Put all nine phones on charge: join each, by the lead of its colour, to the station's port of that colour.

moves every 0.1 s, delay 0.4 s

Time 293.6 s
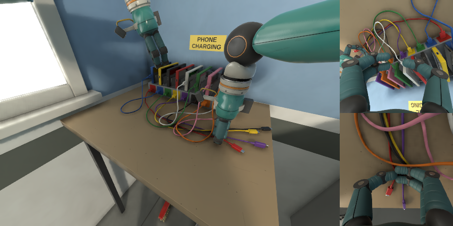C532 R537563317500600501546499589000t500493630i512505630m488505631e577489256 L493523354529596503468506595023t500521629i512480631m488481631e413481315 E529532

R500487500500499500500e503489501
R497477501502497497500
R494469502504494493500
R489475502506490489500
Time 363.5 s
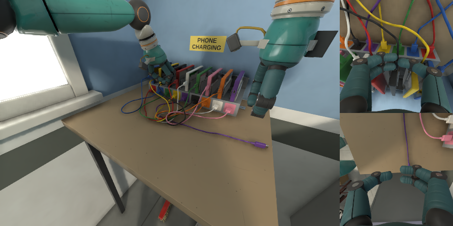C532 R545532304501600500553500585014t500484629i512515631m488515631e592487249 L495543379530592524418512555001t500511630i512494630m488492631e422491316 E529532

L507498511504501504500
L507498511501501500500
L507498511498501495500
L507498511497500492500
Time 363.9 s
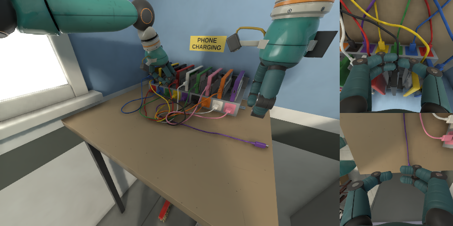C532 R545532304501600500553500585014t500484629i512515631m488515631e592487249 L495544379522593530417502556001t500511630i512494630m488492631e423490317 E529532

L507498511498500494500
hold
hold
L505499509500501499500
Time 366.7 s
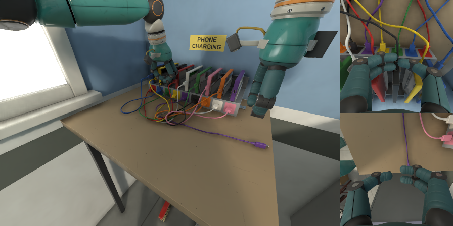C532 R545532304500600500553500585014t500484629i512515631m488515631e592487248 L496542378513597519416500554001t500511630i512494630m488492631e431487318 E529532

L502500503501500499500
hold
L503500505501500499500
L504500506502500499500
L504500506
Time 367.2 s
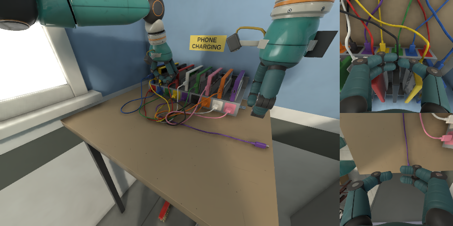C532 R545532304500600500553500585014t500484629i512515631m488515631e592487248 L496542378513597519416500554001t500511630i512494630m488492631e432487318 E529532

L504500506502500499500
hold
L504500506
L504500506501500499500
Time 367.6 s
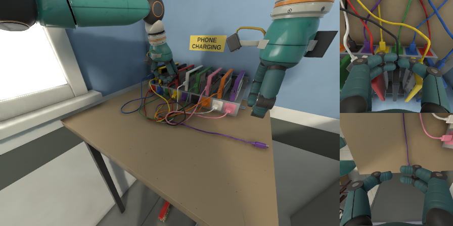C532 R545532304500600500553500585014t500484629i512515631m488515631e592487248 L496543379514597521416500554001t500511630i512494630m488492631e431487318 E529532

hold
hold
R501498496 L502500503t500481485i500515490m500517489
R501495488e511492494 L501500501500500500500t500490492i500506496m500507495
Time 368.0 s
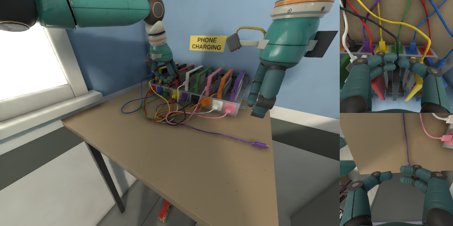C532 R545532304500600500553500585014t500484629i512515631m488515631e592487248 L496543379514597522416500554001t500511630i512494630m488492631e432488319 E529532

R500491477500500501500e518486490 L501500501t500501498i500495500m500497499
R498487467e521482487 L500500500t500506500i500491501m500493500
R498486465e519482487 Lt500506500i500490501m500492500
R498487469e515487488 L500499500t500505500i500492501m500493500
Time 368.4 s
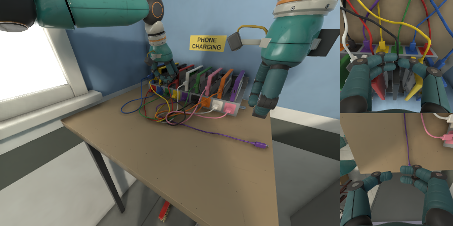C532 R545531303500600500553500585014t500484629i512515631m488515631e592487248 L496543379515596523416500554001t500511630i512494630m488492631e431488318 E529532

R499491477 L499496499t500502500i500497500m500494500
R500495486 L498491496m500496501
R500498493 L494482491t500499500i500501500m500500501
L493477483500502500500t500503500i500497500m500498500
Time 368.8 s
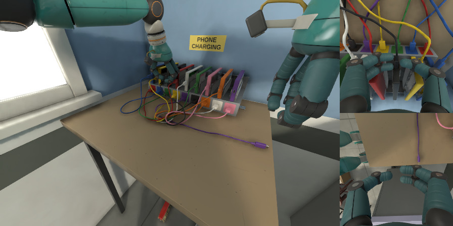C532 R544526289500600501553499585014t500484629i512515631m488515631e600480243 L496542379514596522416500554014t500516629i512485630m488486630e430488318 E529532

L504484472500510500500
L519494462499518500500
L531504459499523500500e504503501
L537509461499526499500
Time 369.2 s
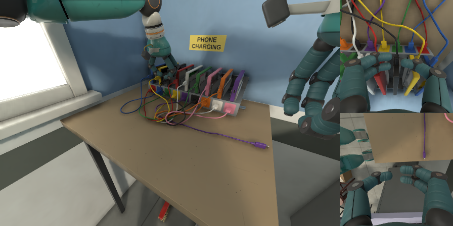C532 R544524283500600500553500585014t500484629i512515631m488515631e603478240 L494535375515596522417500555018t500518629i512483630m488482631e425485318 E529532

L540512461498528499500
L539511462499527499500
L541512461499527499500
R500500500 L540512462499527499500
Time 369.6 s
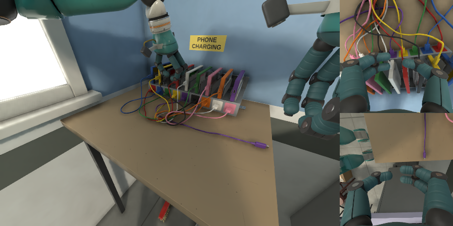C532 R544524283500600500553500585014t500484629i512515631m488515631e603478240 L506536357522596515439501580023t500520629i512481630m488480630e426486318 E529532

L540513462499527499500
L540513462499527499500
L540512462499526499500
L540513462499526499500
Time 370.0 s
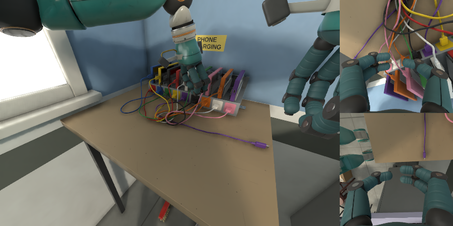C532 R544524283500600500553500585014t500484629i512515631m488515631e603478240 L522540342527596505472503596023t500520629i512481630m488480630e434490318 E529532

L539516463500525499500
L536517467500522499500
L527517475500514499500
L519516484500508499500
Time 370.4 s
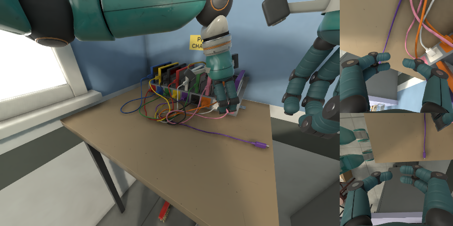C532 R544524283500600500553500585014t500484629i512515631m488515631e603478240 L540546325527596492513505599023t500521629i512481630m488480630e449494317 E529532

L511513492
L506509496
hold
hold
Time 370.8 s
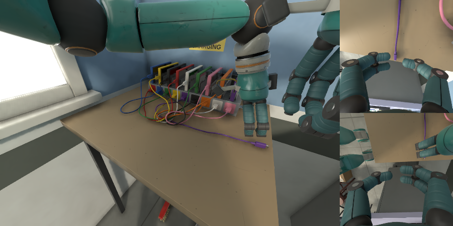C532 R544524283500600500553500585014t500484629i512515631m488515631e603478240 L555554311525596484541505591023t500521629i512481630m488480630e467498311 E529532

L500500500
hold
L500501500
L501504500500499501500
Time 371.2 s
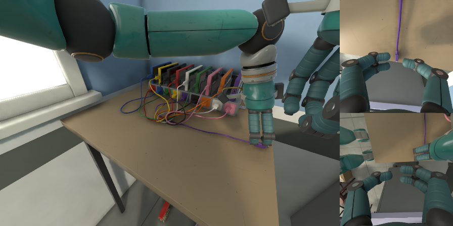C532 R544524283500600500553500585014t500484629i512515631m488515631e603478240 L557556310525595484542505591023t500521629i512481630m488480630e468499310 E529532

L501507500
L502510499499499500500
L502512499499498500500
L502512499
L501509499
L501506500
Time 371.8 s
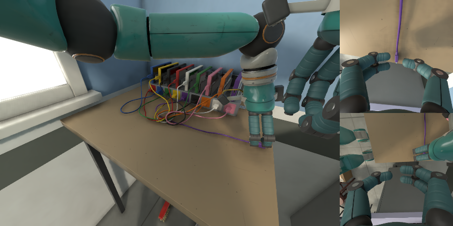C532 R544524283500600500553500585014t500484629i512515631m488515631e603478240 L557559310524596484541505591023t500521629i512481630m488480630e469500309 E529532

L501503500
L500502500
hold
hold
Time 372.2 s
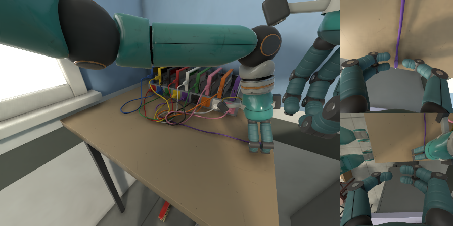C532 R544524283500600500553500585014t500484629i512515631m488515631e603478240 L558563310525596483539506592023t500521629i512481630m488480630e470502308 E529532

L501501500
L502501499t500494500i500503501m500504500
Li500504501m500505500
L501501500
Lt500497500i500504501m500505500
Lt500498500i500504501m500505500
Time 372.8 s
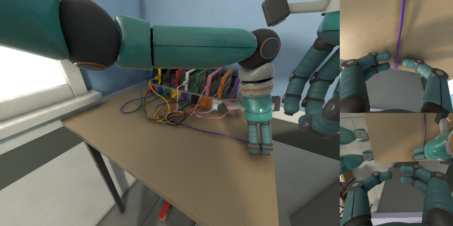C532 R544524283500600500553500585014t500484629i512515631m488515631e603478240 L558564310525596483539506592023t500521629i512481629m488480630e470502307 E529532

Lt500498500m500505500
Lt500497500i500504501m500505500
Lt500496500m500505500
Lt500496500i500503501m500505500
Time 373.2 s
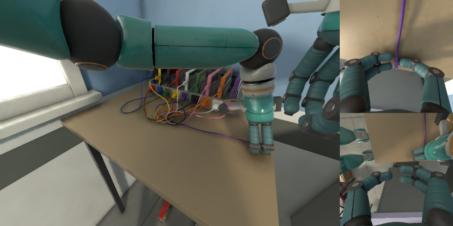C532 R544524283500600500553500585014t500484629i512515631m488515631e603478240 L558564310525596483539506592013t500515629i512485629m488485630e471502307 E529532

Lt500501500i500501501m500499500
Lt500495496i500504499m500505497
Lt500489492i500508496m500510494
Lt500484489i500511494m500514492
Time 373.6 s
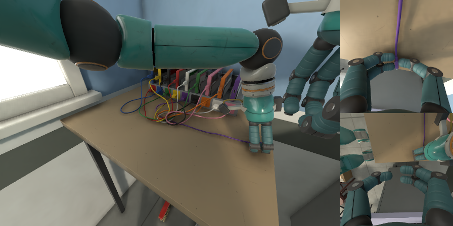C532 R544524283500600500553500585014t500484629i512515631m488515631e603478240 L559564310525596483539506592005t500512630i512490629m488490631e471502307 E529532

hold
Li500510495
Lt500488492i500507496m500511494
Lt500489493i500506497m500510495
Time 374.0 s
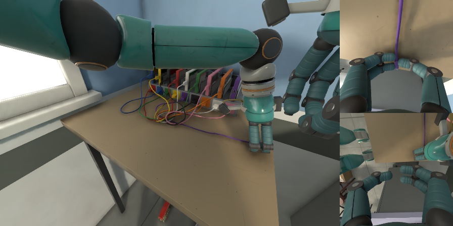C532 R544524283500600500553500585014t500484629i512515631m488515631e603478240 L558564310525596483539506592003t500511629i512491629m488491630e471502307 E529532

hold
L499499500i500507497
L498496501t500487492i500508496m500512494
L496491502t500489493i500507497m500510495
L494485504500499500500
L490472508500495500500e487485511
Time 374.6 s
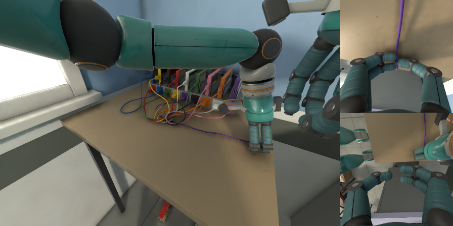C532 R544524283500600500553500585014t500484629i512515631m488515631e603478240 L558564310525596484539506592002t500511629i512492629m488491630e471502307 E529532

L486461512501490500500
L487467513501483500500
L491482511500477500500t500488492i500508496m500511494
L494489511501474500500t500489493
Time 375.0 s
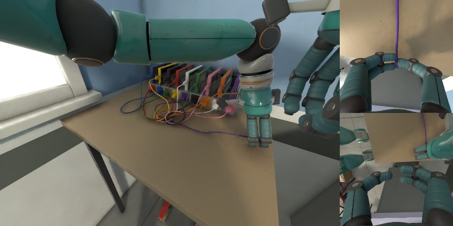C532 R544524283500600500553500585014t500484629i512515631m488515631e603478240 L555556312525596484536506593002t500511629i512492629m488491631e467499310 E529532

L495491511502474500500i500507496
L495492510501474500500
L495492510501474500500
L495492510501474501500
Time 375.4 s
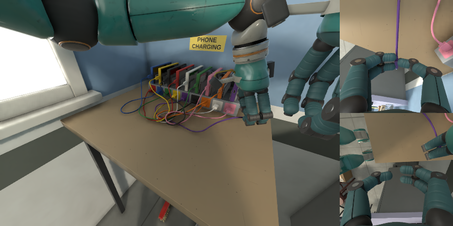C532 R544524283500600500553500585014t500484629i512515631m488515631e603478240 L551547317528596493509504599002t500511629i512492629m488491631e461495314 E529532

L495492510501475501500
L495492510502475500500
L496493511502474500500
L497494513501474500500
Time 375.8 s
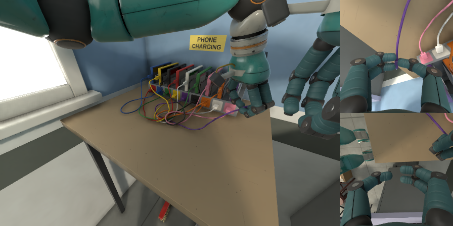C532 R544524283500600500553500585014t500484629i512515631m488515631e603478240 L549543322528596507470502595002t500511629i512492629m488491631e459494315 E529532

L499496515501475500500
L503501517501480500500
L507506519501486500500
L508508517501493500500
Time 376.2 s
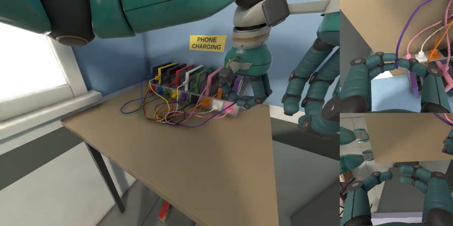C532 R544524283500600500553500585014t500484629i512515631m488515631e603478240 L547540327522596520436499577002t500511629i512492629m488491631e460493315 E529532

L507508513
R499499500 L506506509500500500500
R498499499 L504504506
hold
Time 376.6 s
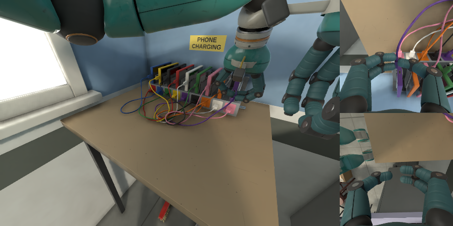C532 R544524283500600500553500585014t500484629i512515631m488515631e603478240 L549541335516595526417498556002t500511629i512492629m488491631e466493313 E529532

hold
hold
L500500502t500486491i500510495m500513493
L500500504499500500500t500485489i500510494m500514492
